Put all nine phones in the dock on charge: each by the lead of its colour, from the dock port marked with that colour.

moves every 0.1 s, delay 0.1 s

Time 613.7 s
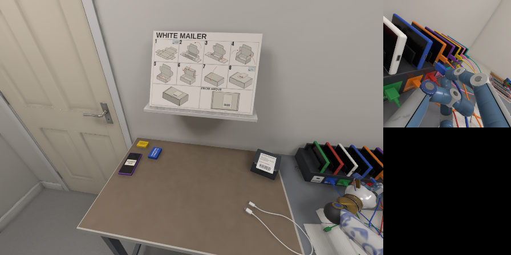C537 R686654354590498544544503410011t500527599i507501644m494501644e628628249

R501502508
R501500504
hold
hold
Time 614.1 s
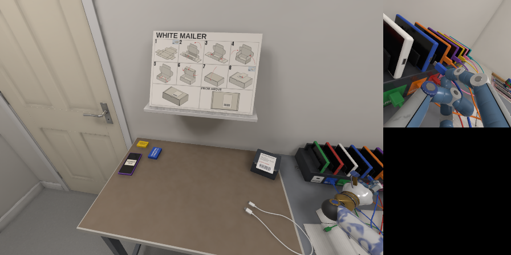C537 R686654355590498544544503410011t500528599i507501644m494501644e628628251

hold
R502500507498501500500
R504500514496503500500
R505502512
R505503504
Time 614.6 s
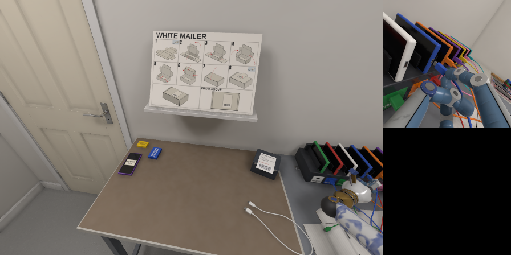C537 R687654359591500542542500409011t500528599i507501644m494501644e628628256

R505503501
R505502501
R503501501
R500500501
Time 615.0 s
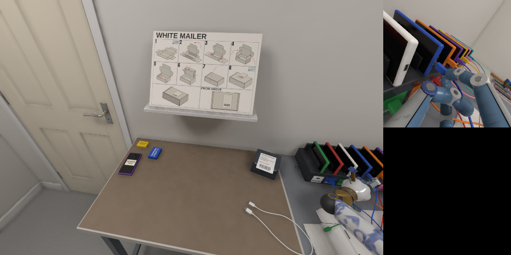C537 R690655360591500542542500409011t500527599i507501644m494501644e628628257

R498500505
R498500508
R499500507
hold
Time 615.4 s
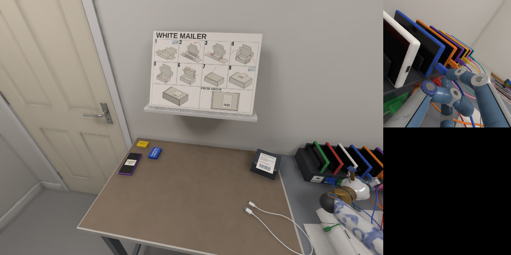C537 R689655361591500541541500409012t500528599i507504644m494504644e628628259

Rt500500501
Rt500500502
R500499503500499500500t500501502
R501499503500493500500
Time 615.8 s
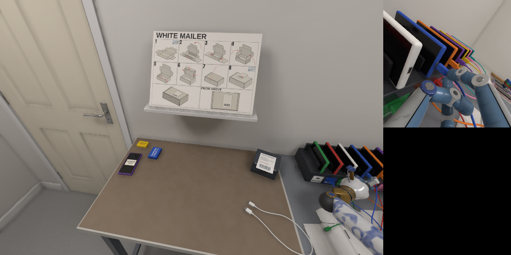C537 R689655362591500542542500409013t500528601i507505644m494504644e628628259

R501500502500486500500t500500498
R501500501500483500500i492496495e502496473
R501500501500482500500
R501500501500482500500
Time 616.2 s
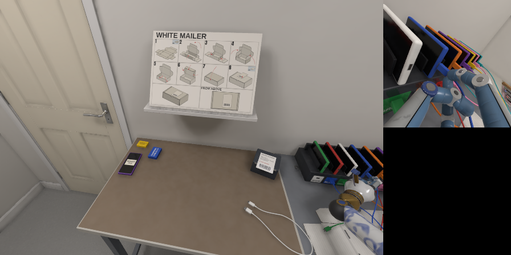C537 R689655362581500559559500419013t500528599i507505644m494505644e628626249

R500500502499483500500
R500500503499488501500
R499500505
R499500506500498500500
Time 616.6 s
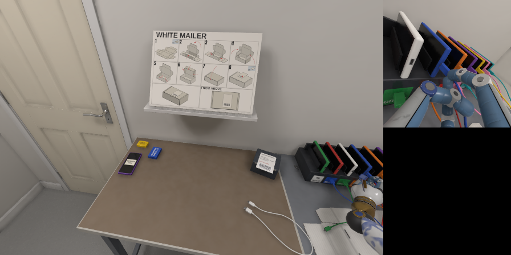C537 R689655362570501571571500430014t500528599i507505644m494505644e628625243

Rt500500503
Rt500500502
Rt500500499
hold
R498499505
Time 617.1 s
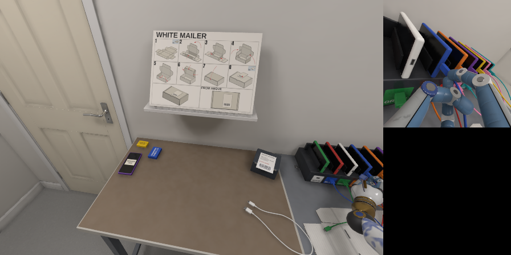C537 R689655362570500571571500430014t500528599i507505644m494505644e628626243

R497499506
R498499509
R498499511
R498500511
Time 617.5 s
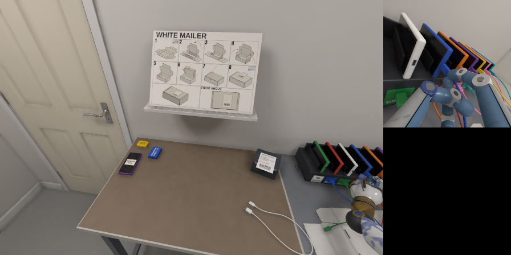C537 R689654362571500571571500429015t500528599i507506644m494506644e628625244

hold
R499500506
R499499502
R500499502
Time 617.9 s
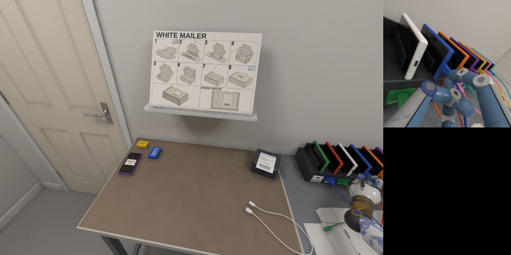C537 R688655362571500571571500429015t500528599i507507644m494506644e628625243

hold
hold
hold
Rt500500501i506504500m494504500
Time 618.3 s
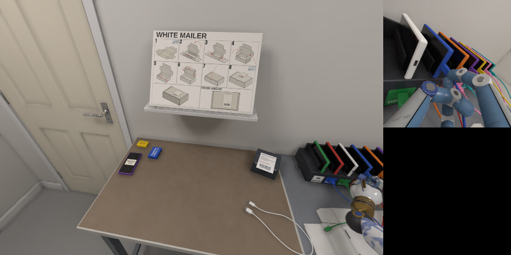C537 R688654362570500571571500430014t500528599i507505644m494505644e628625243

hold
R499500503t500500502i506504500m494504500
Rt500500502i506503500m493504500
Rt500500502i502500501m497501501
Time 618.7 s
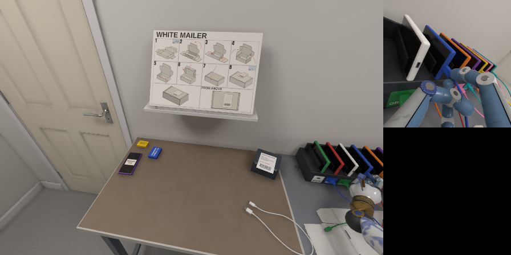C537 R688654362570500572572500430024t500528601i513509644m487509644e628625243

Ri500499502m499499502
Rt500500498i498498502m501498502
Ri499499501
Ri499499501m501499501
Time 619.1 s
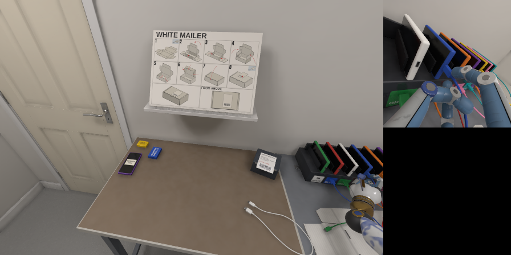C537 R688654362570500572572500430023t500528599i513508646m486508646e628625243

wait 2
Rt500500501
R499499500
R496499499t500500502
R491500498t500500502
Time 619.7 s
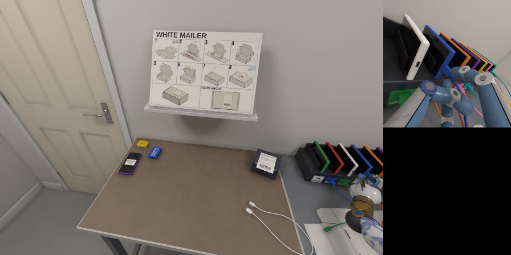C537 R687654362570500572572500430023t500528600i513508647m487508647e628625243

R484500494
R480497490e499497487
R482486484e498490481
R486473481
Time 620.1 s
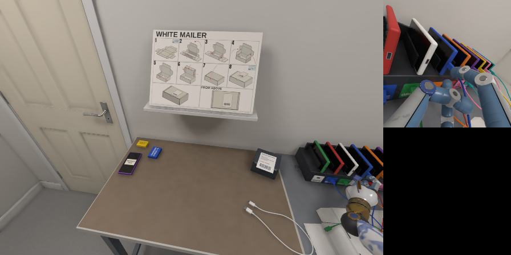C537 R680652358570501572572500430023t500528602i513508647m487508647e628623237

R491461479
R495456479
R497462483
R498473488
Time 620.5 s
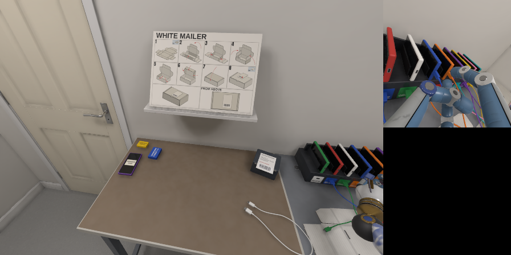C537 R677636349570501572572500430023t500528602i513508647m487508647e625609228

R500486495
R500495499
hold
hold
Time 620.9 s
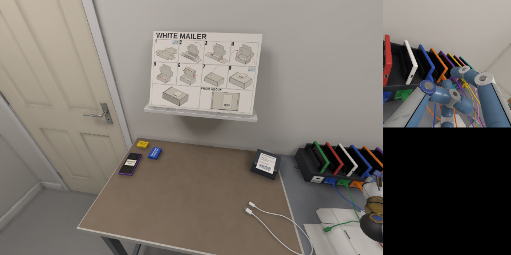C537 R677633348570500572572500430023t500528602i513508647m487508647e624606227

R498500502500499500500
R489501509501495503500
R471502521503487508500e499493502
R449505532503479515500e498485506
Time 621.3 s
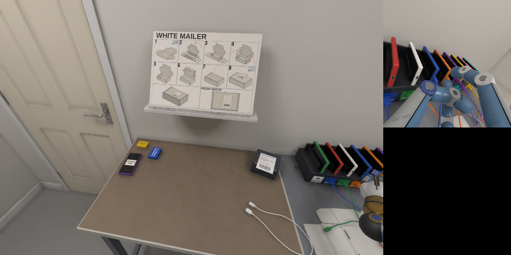C537 R668633354560504580580508440023t500528602i513508647m487508647e624605227

R428511537501472522500e497479508
R408518534497467528500e495474510
R393528523489466534500e493470512
R385537505480467538500e491468513
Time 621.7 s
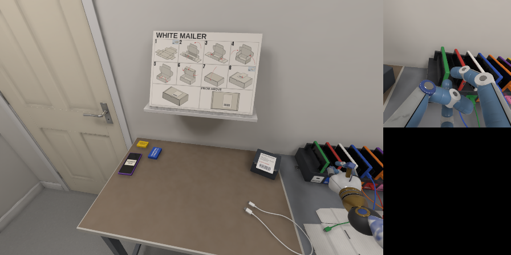C537 R626643367511528595587543477023t500528602i513508647m487508647e622594232

R386542484472471539500
R396545463464477535500e489471513
R410541449460482530500e489474513
R431536442460488522500e489476512
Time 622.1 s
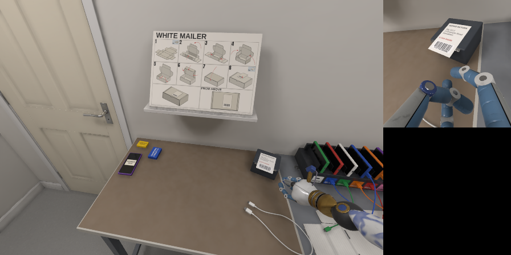C537 R587660352468561573569567474023t500528602i513508647m487508647e617582237

R450527444464493516500e490481511
R468518455471496509500e492486509
R482510470481497505500e495492507
R493504487491499502500e498497504
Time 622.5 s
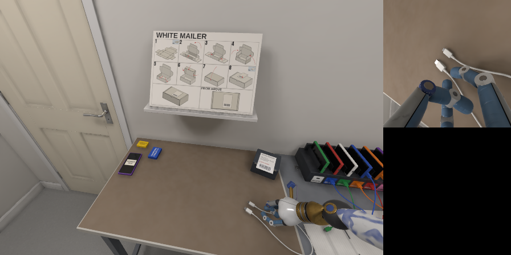C537 R572669332453578542561563452023t500528602i513507647m487508647e614575240

Re500499502
R500500500
hold
hold
R496502503499500499500
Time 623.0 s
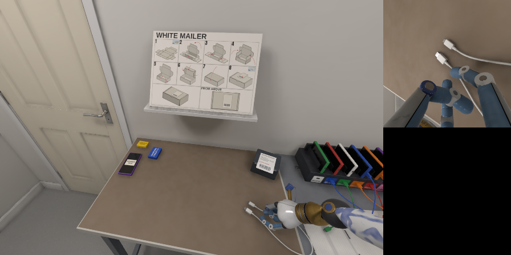C537 R571670331453579539561562450023t500528602i513507647m487508647e614575240

R492504507498500498500
R488508510497500497500
R487511511497501497500
R490511508498501497500
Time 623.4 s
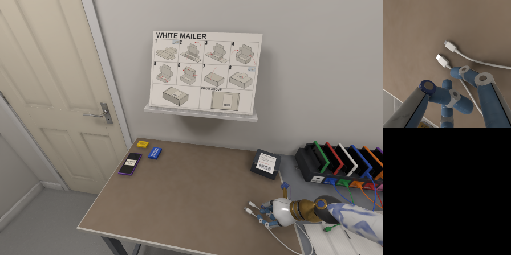C537 R567672334455581537563558448023t500528602i513507647m487508647e611571251

R495510504
R498509502
R498509502
R498506501
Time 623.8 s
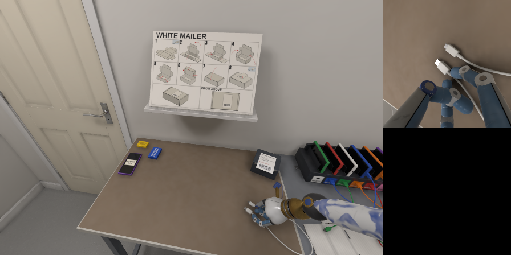C537 R565677337457583536563556447023t500528602i513507647m487508647e611571256

hold
Ri501501500
Ri501502501m498502501
Ri501503501m497503501
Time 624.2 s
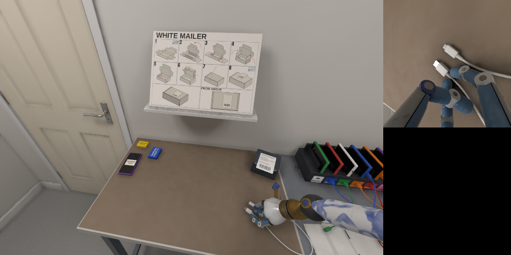C537 R565678337457583536564556447022t500528602i513507646m488507646e611571257

R500502500t500500499i502504502
R500504500t500500498m496504502
R500504500i502505502m496505502
hold
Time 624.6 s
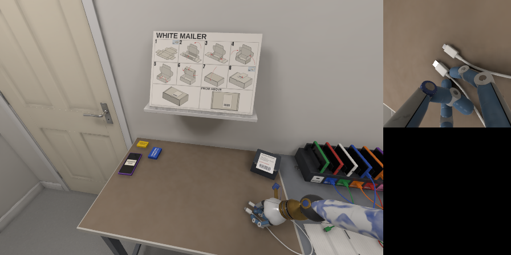C537 R565678337457583536564556447022t500528600i513506646m487506646e611571257

Rt500500501i501502501m500502501
Rt500500502i501504502m500504502
Rt500500501i502506502m500506502
R498500502t500500498i503509503m501508503
R496498503i503512503m500510502
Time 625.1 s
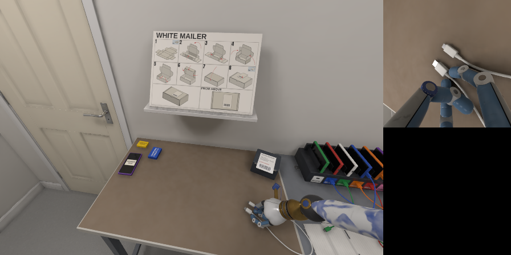C537 R565678337457583536564556447021t500528602i513505646m487506646e611571257

R496500503t500499498i504512503m499510503
R498503502
R499505501i500497500m498497500
Ri500494499m496494499
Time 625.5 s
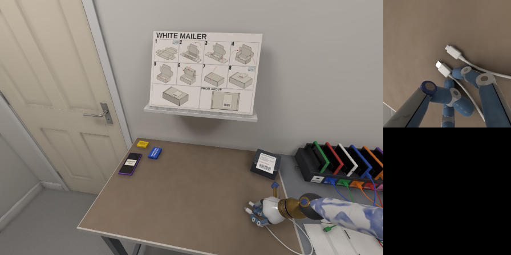C537 R564677337457583536564556447024t500527599i513511647m489510647e610571258

Rt500501501i501492499m494493499
Rt500501502i502495500m493495500
Rt500501502i503499501m495500501
Ri500503501m501504501
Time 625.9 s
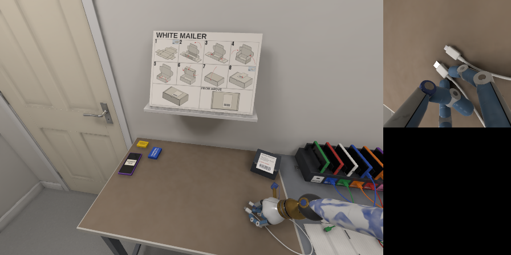C537 R564678337457583536563556447024t500528601i514502646m482502646e611571258

Rt500499498i488498496m512500497
Ri485500494m514503496
Ri486500494m515502495
Ri489497494m511499495
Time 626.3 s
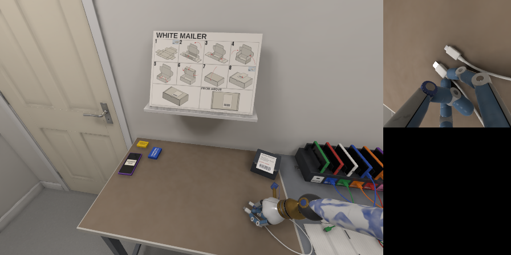C537 R564678337457583536563556447012t500527599i505503643m492505644e611571258

Ri489496493m510497495
Ri489495493
Rt500501501
Rt500501502i488497493
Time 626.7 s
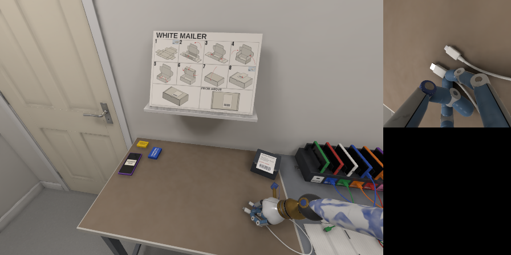C537 R564678337457583536563556447011t500527599i506501643m493503643e611571258

Rt500501502i487499492
hold
hold
hold
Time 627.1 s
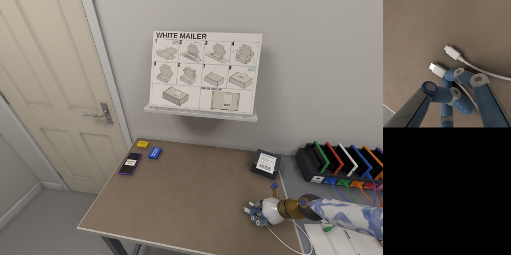C537 R564678337457583536563556447012t500528601i506501643m493503643e611571258

R500497500t500499498i489497494
R500494500i487497492
R500490500i486498491
R500488500i485499491
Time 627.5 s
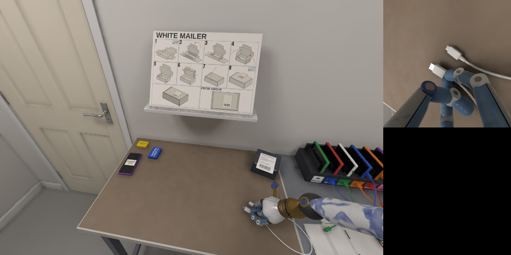C537 R564675337457583536564556447011t500527599i505501643m493503643e610570257

R500489500t500501501i484500491
R500492500t500501502i484501491
R500495501
hold
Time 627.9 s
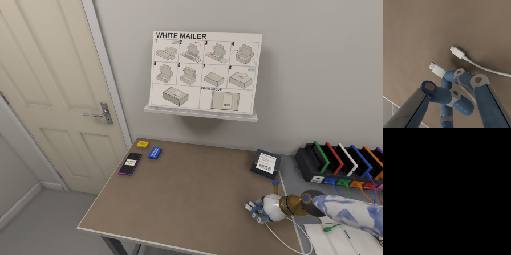C537 R564672337457583536564556447012t500528601i504503643m492504644e609568255

hold
hold
R500497499
R500492499
